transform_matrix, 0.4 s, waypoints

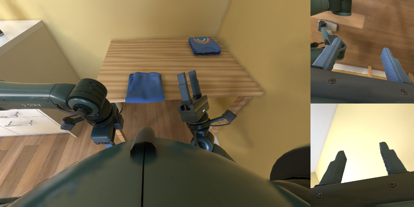R 367 -117 1007, 68 22 70, 62 -68 -39, 59. L 278 124 829, 0 0 -100, 100 -1 0, 70. Base. Head -4 52. Camera 104 -5 1224, 61 -4 -79, -7 -100 0
right matrix: -0.388 0.622 0.680 0.367 -0.701 -0.678 0.221 -0.117 0.599 -0.391 0.699 1.007; gripper: 0.059
left matrix: 0.013 1.000 0.003 0.278 1.000 -0.013 0.000 0.124 0.000 0.003 -1.000 0.829; gripper: 0.070
base: 0.000 0.000 0.000
head: -0.069 0.907

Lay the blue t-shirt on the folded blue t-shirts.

right matrix: -0.387 0.623 0.680 0.367 -0.702 -0.677 0.220 -0.117 0.598 -0.392 0.699 0.988
left matrix: 0.013 1.000 0.002 0.278 1.000 -0.013 -0.002 0.124 -0.001 0.002 -1.000 0.810
head: -0.070 0.907
